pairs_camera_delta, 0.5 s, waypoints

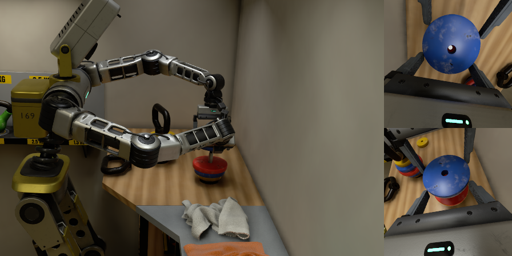R 79 68 1740, -11 29 95, 99 2 11, 97. L 71 36 1813, -5 97 22, -99 -3 -11, 109. Base. Camera 813, 6 -94 -34

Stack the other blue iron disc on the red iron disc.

R: position x=-5 y=+4 z=+14 rotation rx=+1.0 ry=+0.4 rz=+0.0 grip=-4 | L: position x=-2 y=+6 z=-7 rotation rx=-2.3 ry=+0.0 rz=-0.7 grip=-16
